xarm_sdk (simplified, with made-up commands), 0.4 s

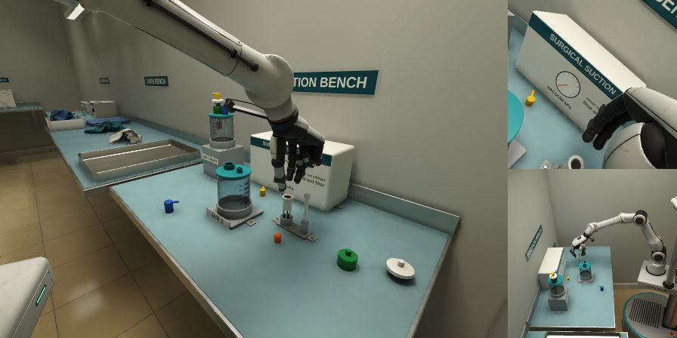R 745 135 146, 4 3 -100, 86 50 5, 42, tips 21 35 176, 34 98 178, 9 98 178, -14 57 94, -30 55 85. Base. Camera 423 -357 393, 38 86 -35, 91 -40 1
arm.set_servo_cartesian([744.9, 135.0, 145.8, 177.3, -0.4, 120.1])
arm.set_gripper_position(261)
arm.move_thumb(21.5, 35.0, 176.5)
arm.move_index(33.7, 98.0, 178.0)
arm.move_middle(8.9, 98.3, 177.8)
arm.move_ring(-13.7, 56.8, 94.1)
arm.move_little(-29.7, 55.4, 84.8)
base.move(0.0, 0.0, 0.0)

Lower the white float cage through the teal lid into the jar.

arm.set_servo_cartesian([743.3, 133.3, 115.5, 177.8, 0.6, 120.1])
arm.move_thumb(21.4, 35.5, 176.5)
arm.move_index(33.7, 98.5, 178.0)
arm.move_middle(8.9, 98.2, 177.8)
arm.move_ring(-13.8, 56.9, 94.4)
arm.move_little(-29.9, 55.4, 84.4)
